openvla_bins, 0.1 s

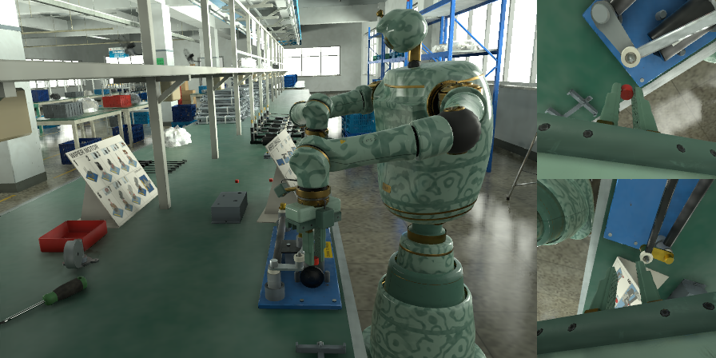R 139 -7 1293, -2 93 37, -88 16 -44, 27. L 96 162 883, 4 97 24, 82 -17 54, 17. Base. Camera 500, -4 -97 -25

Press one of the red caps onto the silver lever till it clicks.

128 128 128 128 128 128 63 120 119 136 128 137 131 0 128 128 128
